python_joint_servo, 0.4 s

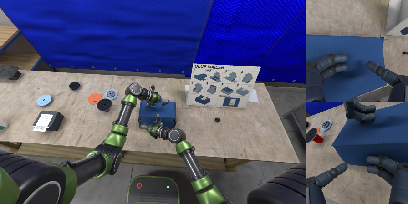R joints -26 -15 106 59 -48 69, 455 44 994, 60 34 -72, 20 -94 -28, 39, tips 0 -29 130, 12 28 130, -12 28 130. L joints -11 14 84 58 -80 94, 574 -15 1015, 16 -34 -93, -8 -94 33, 39, tips 0 29 129, 12 -28 131, -12 -28 131. Torso joints 800. Base. Head 3 57. Camera 102 3 1792, 54 3 -84, 5 -100 0
right.servo_j([-0.447, -0.265, 1.847, 1.032, -0.840, 1.205])
right.gripper.move(0.039)
right.move_thumb(0.000, -0.029, 0.130)
right.move_index(0.012, 0.028, 0.130)
right.move_middle(-0.012, 0.028, 0.130)
left.servo_j([-0.198, 0.243, 1.472, 1.010, -1.399, 1.632])
left.gripper.move(0.039)
left.move_thumb(0.000, 0.029, 0.129)
left.move_index(0.012, -0.028, 0.131)
left.move_middle(-0.012, -0.028, 0.131)
torso.move(0.800)
base.move(0.000, 0.000, 0.000)
head.move(0.050, 1.000)

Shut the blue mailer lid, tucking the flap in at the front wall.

right.servo_j([-0.380, -0.379, 1.977, 1.047, -0.918, 1.198])
right.gripper.move(0.041)
right.move_index(0.012, 0.030, 0.132)
left.servo_j([-0.204, 0.202, 1.492, 1.014, -1.382, 1.621])
left.gripper.move(0.040)
left.move_middle(-0.012, -0.030, 0.132)
